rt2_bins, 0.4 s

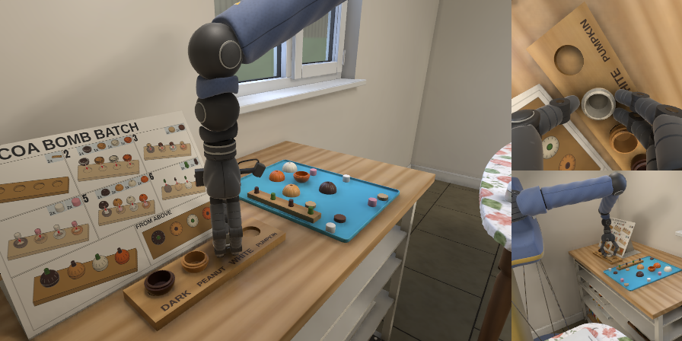R 670 176 43, 0 -1 -100, -91 42 -1, 51, tips 0 -37 177, 15 36 178, -15 36 178. Base. Camera 173 450 415, 76 -54 -37, -58 -81 -1

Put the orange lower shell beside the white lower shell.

0 128 129 134 128 128 128 161 128 128 128 128 128 128 128 128 128 128 128 128
